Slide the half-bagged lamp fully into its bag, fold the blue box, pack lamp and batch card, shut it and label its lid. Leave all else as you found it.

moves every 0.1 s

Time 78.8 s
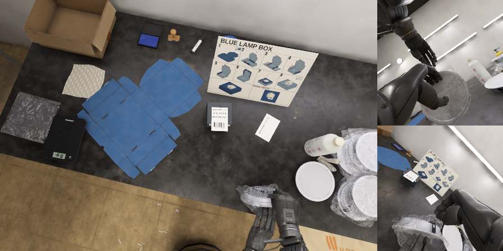C577 R576718235504596527511473596000t512543624i522548625m506552628r488547622l472549609e619714146 L578742217534547582482588457046t515483624i521423625m504423625r488423622l473420609e486774159

hold
Lt500494500i500505500m500505500r500505500l500505500
hold
Lm500505500r500505500l500505500
L499498499t500495500i500505500m500505500r500505500l500505500
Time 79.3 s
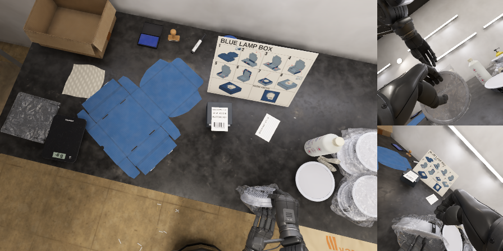C577 R576718236504596527511473596000t512543624i522548625m506552628r488547622l472549609e619714146 L578742217534547582482588457036t515478624i521427625m504427625r488427622l473425609e485775159

Lt500496500m500505500r500505500l500505500
Lt500496500i500504500m500505500r500505500l500505500
Lt500496500i500504500m500505500r500505500l500505500
Lt500495500i500504500m500505500r500505500l500505500
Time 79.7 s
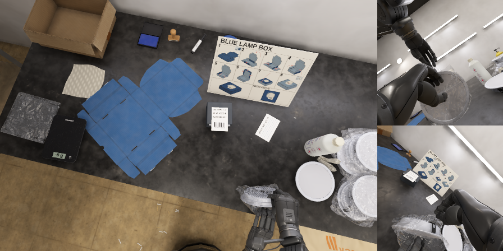C577 R576718236504596527511473596000t512543624i522548625m506552628r488547622l472549609e619714146 L578742217534547582482588457026t515474625i521432625m504433625r488433622l472431609e486774159

Lt500495500i500504500m500505500r500505500l500505500
Lt500495500i500505500m500505500r500505500l500505500
Lt500495500i500504500m500505500r500505500l500505500
Lt500495500i500505500m500505500r500505500l500505500
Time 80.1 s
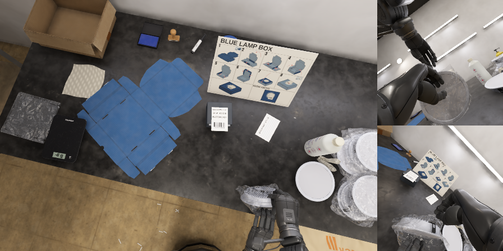C577 R576718236504596527511473596000t512543624i522548625m506552628r488547622l472549609e619714146 L578741217534547582482588457014t515468625i521438625m504440626r488440622l472437609e486774159

Lt500495500i500505500m500505500r500505500l500505500
Lt500495500i500505500m500505500r500505500l500505500
Lt500495500i500505500m500506500r500505500l500505500
Lt500495500i500505500m500506500r500505500l500505500
